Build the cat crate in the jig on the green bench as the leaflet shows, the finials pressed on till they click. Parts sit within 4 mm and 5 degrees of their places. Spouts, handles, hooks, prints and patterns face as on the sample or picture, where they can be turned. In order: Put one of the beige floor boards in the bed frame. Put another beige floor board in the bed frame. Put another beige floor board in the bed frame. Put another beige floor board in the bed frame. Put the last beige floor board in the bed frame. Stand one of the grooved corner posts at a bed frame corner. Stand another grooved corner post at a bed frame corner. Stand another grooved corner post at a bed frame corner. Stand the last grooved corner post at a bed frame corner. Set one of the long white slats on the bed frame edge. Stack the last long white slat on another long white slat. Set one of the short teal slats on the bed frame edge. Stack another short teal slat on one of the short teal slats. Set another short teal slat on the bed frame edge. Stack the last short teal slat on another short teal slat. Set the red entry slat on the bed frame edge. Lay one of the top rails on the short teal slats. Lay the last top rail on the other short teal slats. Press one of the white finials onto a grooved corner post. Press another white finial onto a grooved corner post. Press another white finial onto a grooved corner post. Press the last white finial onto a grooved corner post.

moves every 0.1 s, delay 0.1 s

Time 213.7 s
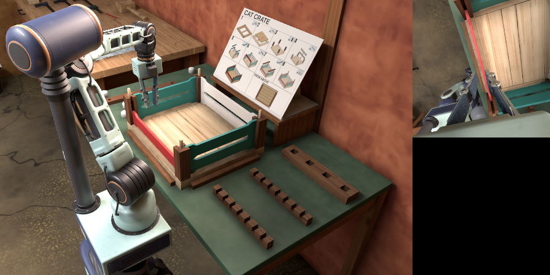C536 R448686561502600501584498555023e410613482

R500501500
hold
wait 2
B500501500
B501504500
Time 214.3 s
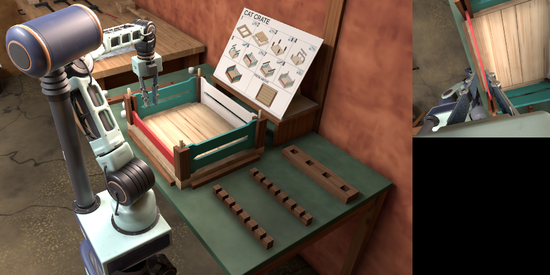C536 R449686561502600501584498555023e410613482

B501507500
B502511500
B503514500
B504518500
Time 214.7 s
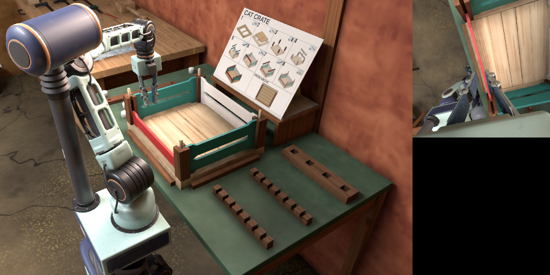C536 R447686564502600501584498555023e409613485

B504521501
B504524501
B505527500
B506529500
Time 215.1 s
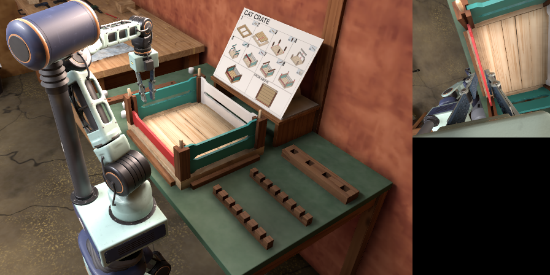C536 R444686572502600501584498555023e405613493

B506532501
B506534501
B506535500
B507536500
